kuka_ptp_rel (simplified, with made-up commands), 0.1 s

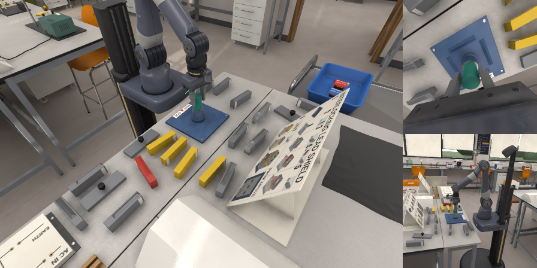R joints 10 15 112 -1 53 0, 367 -55 114, -1 -1 -100, -17 -99 1, 42. Torso joints 559. Base. Camera 820 -595 644, -44 54 -72, 79 61 -3

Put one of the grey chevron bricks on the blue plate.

PTP_REL {A1 0.04, A2 -0.47, A3 -0.19, A4 0.00, A5 0.66, A6 -0.05}
GRIP(50.3)
